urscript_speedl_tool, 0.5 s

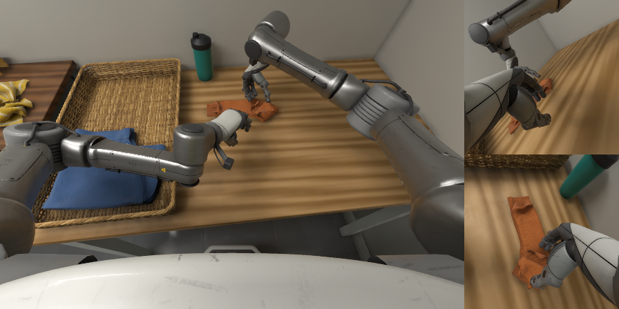R 97 518 564, 31 89 -34, -60 46 66, 69, tips 12 8 134, 25 94 135, 7 94 135, -12 94 131. L 26 511 389, 22 93 31, -53 38 -76, 38, tips 14 -23 134, 25 -77 135, 7 -78 135, -11 -78 132. Base. Head 0 58. Camera 1361, 0 85 52, 100 0 0

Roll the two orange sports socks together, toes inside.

speedl(in_tool([-0.004, -0.021, -0.005, -0.38, 0.00, 0.00]), a=5) # right
rq_move(0) # right
set_thumb([-0.005, -0.028, -0.002]) # right
set_index([0.000, 0.028, 0.000]) # right
set_middle([0.000, 0.031, 0.000]) # right
set_ring([0.000, 0.028, 0.000]) # right
speedl(in_tool([0.001, 0.000, 0.000, 0.00, 0.00, 0.00]), a=5) # left
rq_move(161) # left
set_thumb([0.000, 0.000, 0.000]) # left
set_index([0.000, 0.000, 0.000]) # left
set_middle([0.000, 0.000, 0.000]) # left
set_ring([0.000, 0.000, 0.000]) # left
set_base([0.000, 0.000, 0.000])
set_head([0.00, 0.00])
